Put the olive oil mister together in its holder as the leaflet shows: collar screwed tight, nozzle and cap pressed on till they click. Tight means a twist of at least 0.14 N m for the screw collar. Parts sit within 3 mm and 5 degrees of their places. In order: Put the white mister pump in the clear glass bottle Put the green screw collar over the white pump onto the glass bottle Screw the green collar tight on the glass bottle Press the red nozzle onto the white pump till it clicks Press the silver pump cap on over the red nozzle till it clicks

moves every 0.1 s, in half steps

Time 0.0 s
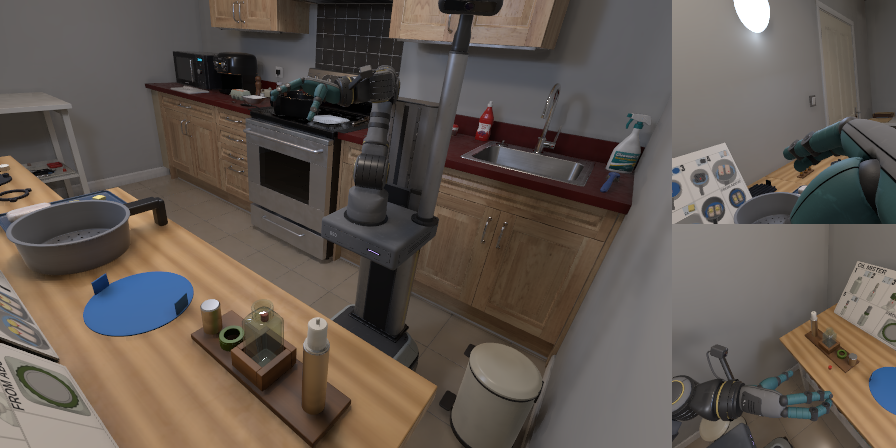C528 R483532444445547431417465543081t513490603i518589604m503590605e545531543

R498500499
B502502500
B508509500
B515518500
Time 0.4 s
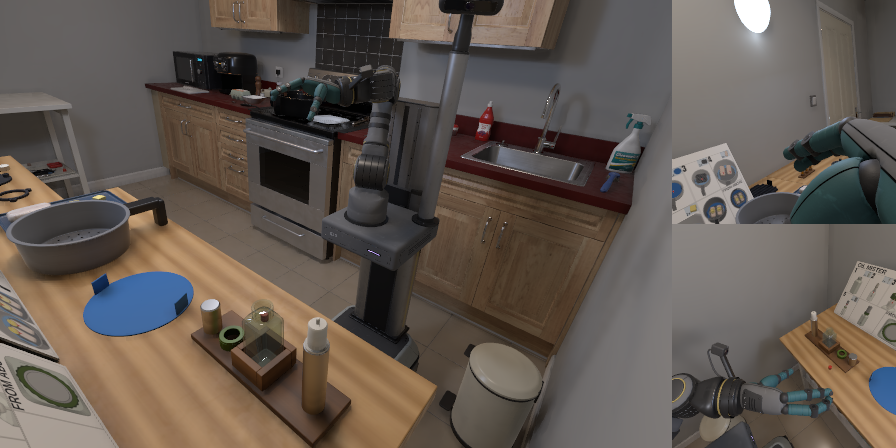C528 R483532442445547431417465543081t513490603i518589604m503590605e546531541

B523527500
B530534500
B536540500
B540545500
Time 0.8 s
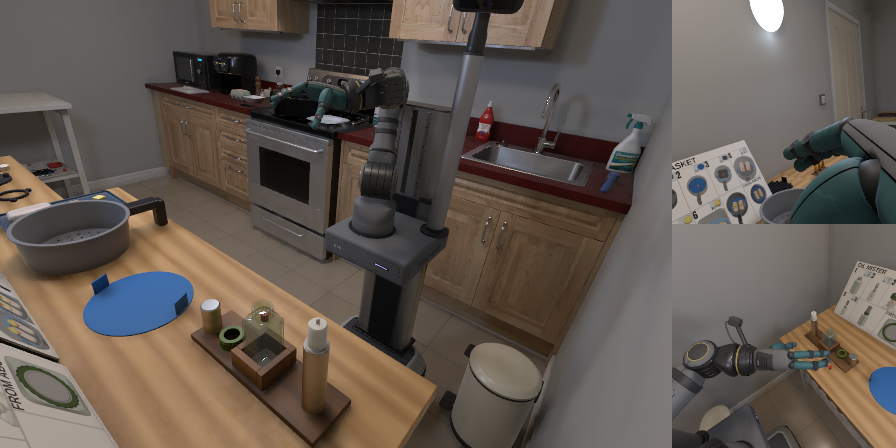C528 R487532422445547431417465543081t513490603i518589604m503590605e549531523

R499500498 B543549500
B544551500
B544552500
B543550500
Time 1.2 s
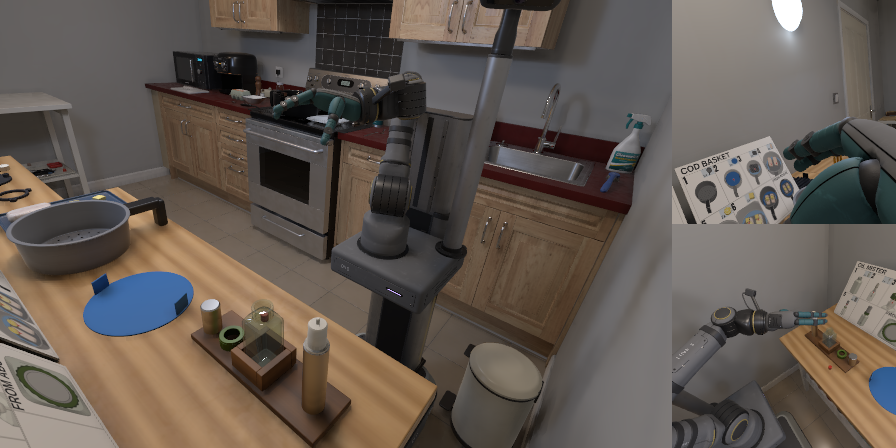C528 R492532394445547431417465543081t513490603i518589604m503590605e554531496

B541546501
B536541501
B530535500
B524527500
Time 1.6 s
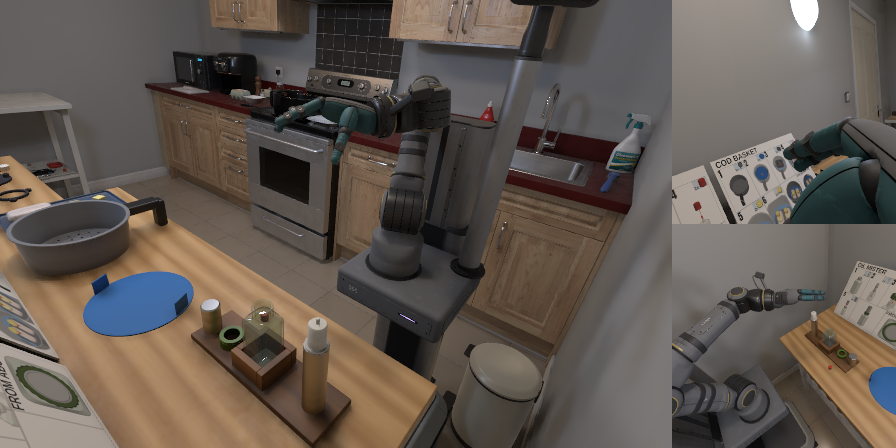C528 R496532372445547432417465543081t513490603i518589604m503590605e558531473

B517519500
B509510500
hold
hold
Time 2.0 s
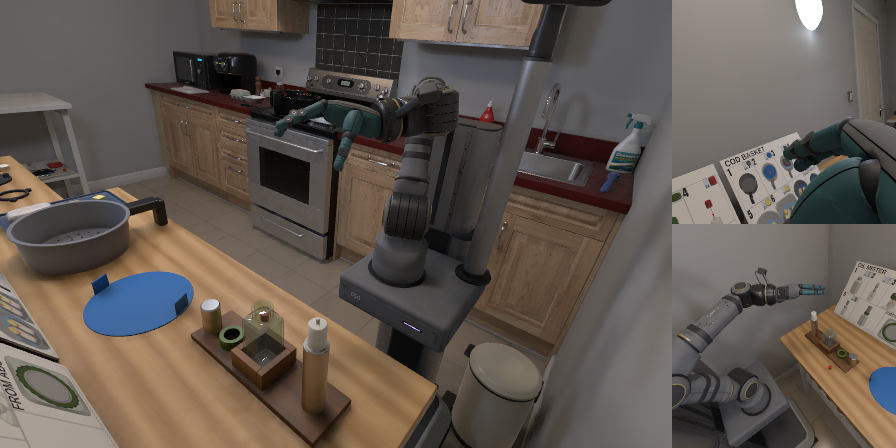C528 R496532367445547431417465543081t513490603i518589604m503590605e559531466

hold
hold
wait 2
R498498499
R498490499e500490500
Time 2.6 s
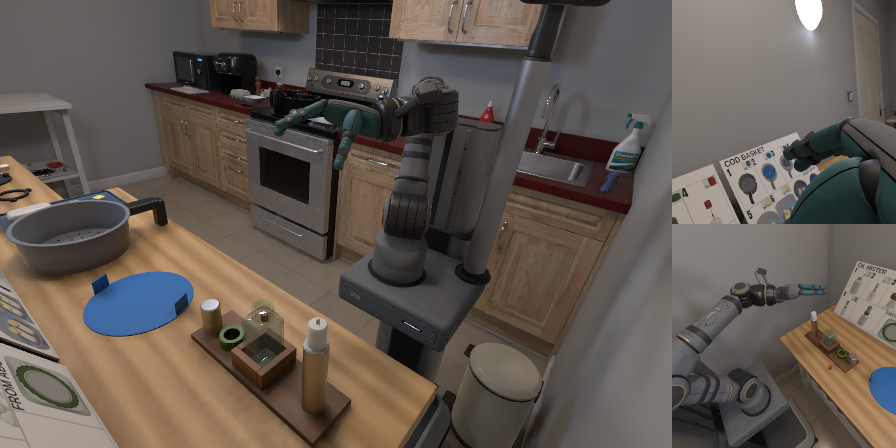C528 R496532367445547431417465543081t513490603i518589604m503590605e559531466

R498474499e500472500
R498454501e500456500
R498442501e500448500
R498438499e499448498
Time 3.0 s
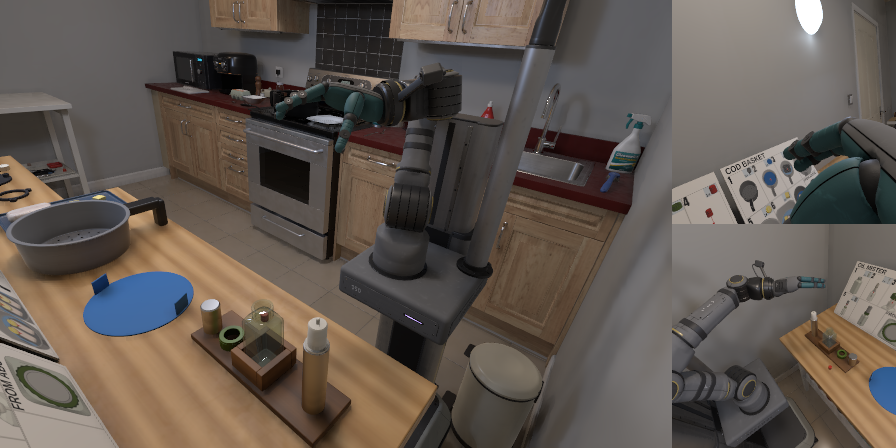C528 R497526367445547431417465543081t513490603i518589604m503590605e559525466

R498444499e499450498
R498450499e500452500
R498456501e501452502
R498468499e501454502
